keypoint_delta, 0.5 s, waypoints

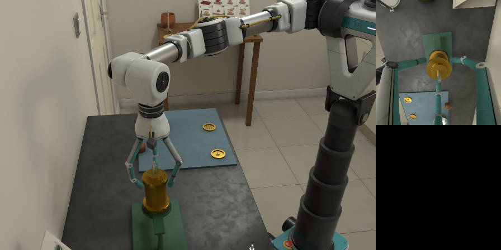R -83 629 731, 0 100 0, -90 0 44, 73, tips 0 -43 200, 37 22 200, -37 21 199. Base. Camera 831, 0 53 85, 100 0 0

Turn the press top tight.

R499501503476500576523499424t500505500i496497500m509495500 B500500500
